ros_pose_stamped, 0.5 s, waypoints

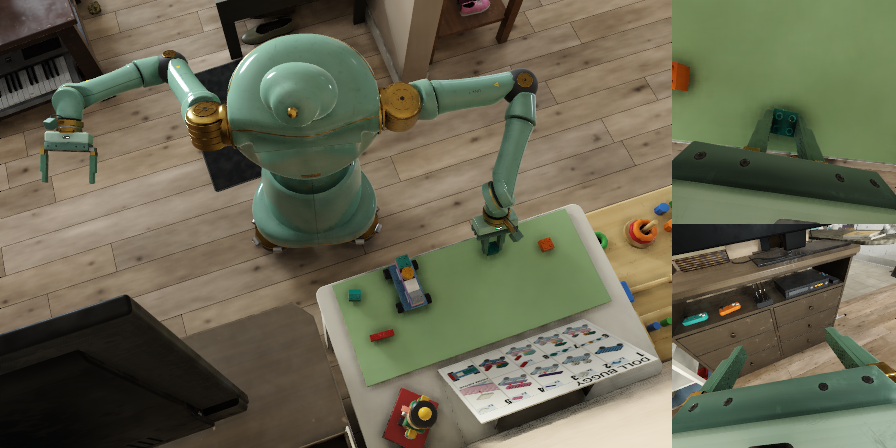R 182 -640 155, 93 -12 -36, -9 -99 10, 110. L 455 474 30, 37 6 -93, 15 -99 -1, 31. Base. Camera 937 5 1635, -35 3 -94, 11 99 -1
right_pose: {position: {x: 0.1822, y: -0.6405, z: 0.1552}, orientation: {x: 0.824, y: -0.009, z: 0.563, w: 0.067}}
right_gripper: {position: 0.1100}
left_pose: {position: {x: 0.4551, y: 0.4737, z: 0.0303}, orientation: {x: -0.979, y: -0.072, z: -0.188, w: 0.018}}
left_gripper: {position: 0.0308}
base: {forward: 0.0000, left: 0.0000, turn_left: 0.000}

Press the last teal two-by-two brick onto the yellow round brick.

right_pose: {position: {x: 0.1822, y: -0.6407, z: 0.1551}, orientation: {x: 0.824, y: -0.009, z: 0.563, w: 0.067}}
left_pose: {position: {x: 0.4944, y: 0.3246, z: 0.1245}, orientation: {x: -0.977, y: -0.092, z: -0.190, w: 0.021}}
left_gripper: {position: 0.0209}
